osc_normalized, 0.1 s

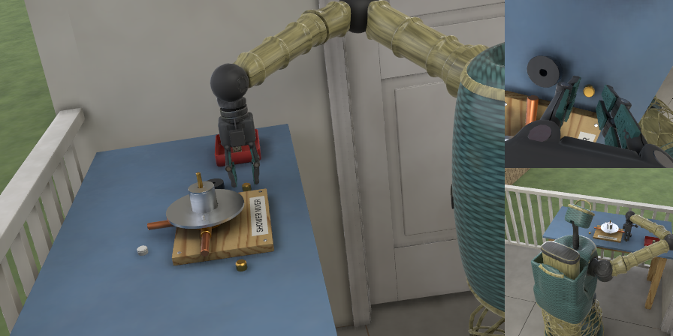R 680 -144 41, 0 0 -100, -96 -29 0, 40. Base. Camera 163 1272 702, 30 -87 -39, -95 -27 -15

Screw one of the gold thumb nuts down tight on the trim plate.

[0.001, 0.000, -0.028, 0.000, 0.000, 0.000, 0.36, 0.000, 0.000, 0.000]
